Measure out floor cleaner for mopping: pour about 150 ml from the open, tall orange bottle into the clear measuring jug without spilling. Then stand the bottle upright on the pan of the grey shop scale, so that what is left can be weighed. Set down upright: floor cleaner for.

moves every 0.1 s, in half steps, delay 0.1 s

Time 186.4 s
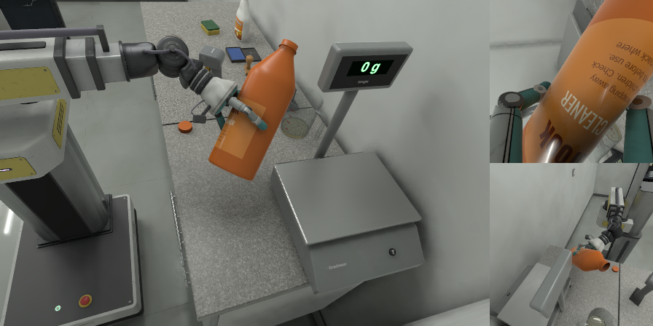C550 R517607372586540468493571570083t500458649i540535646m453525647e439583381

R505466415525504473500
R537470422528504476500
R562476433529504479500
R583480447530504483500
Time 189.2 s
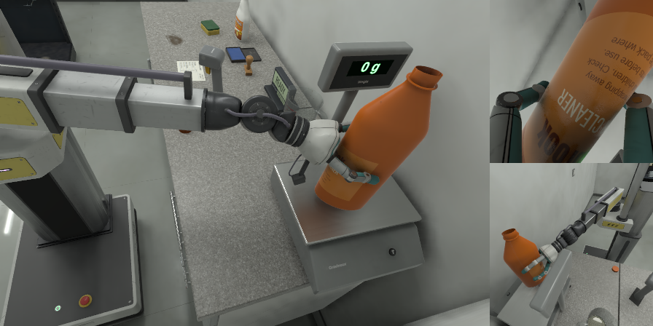C550 R574596343596521481519504598082t500456649i542531647m455524647e490583354

R498532499e500534500
R497540501e499542502
R497534501e499540502
R497518501e499526502
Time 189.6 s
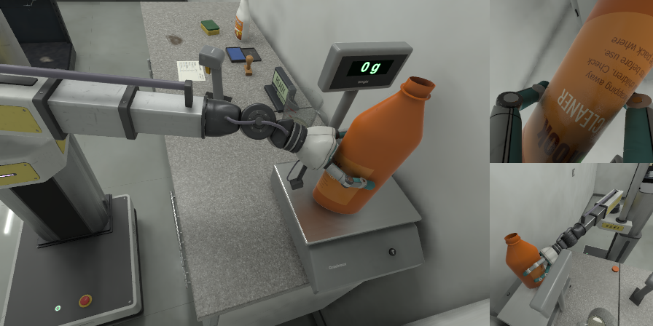C550 R574602343596521481519504598082t500456649i542531647m455524647e490590354

Re500510500
hold
hold
hold
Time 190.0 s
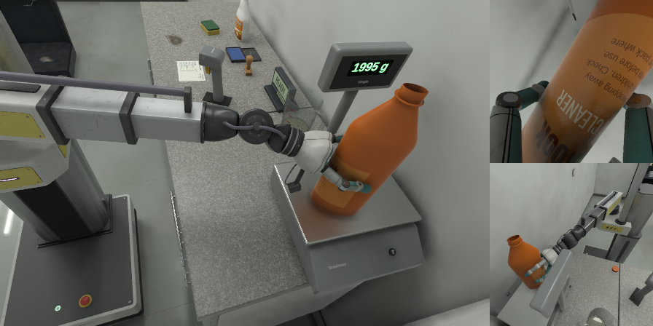C550 R574603343596521481519504598082t500455649i541531646m455523647e490590354

Rt500523495i500496500m503501500
R503504503t500509499i500498500m501500500
Rt500499500i500499500m500499500
R502504505i500498500m499497500
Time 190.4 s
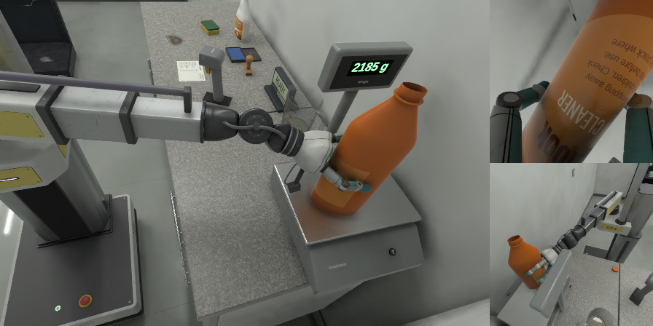C550 R574604343596521481519504598084t500455649i541534646m454527647e490590354

Rt500499500i501498500
Rt500501500i502499500m499500500
R501500503501500498500t500499499i504500500m498501500
R499500504t500495499i509501501m495503500
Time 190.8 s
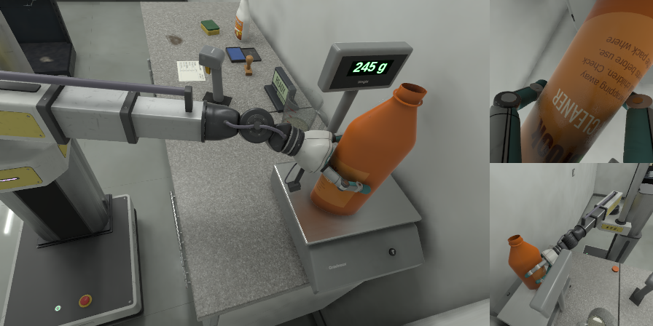C550 R574604343596522481519504598087t500451649i541533646m453525647e490591354

R494500504t500488498i513501501m492506500
R488500504t500485497i512501500m491507500
R480500503t500487499i511502500m490507500
R470500506t500491500i510503500m490507500
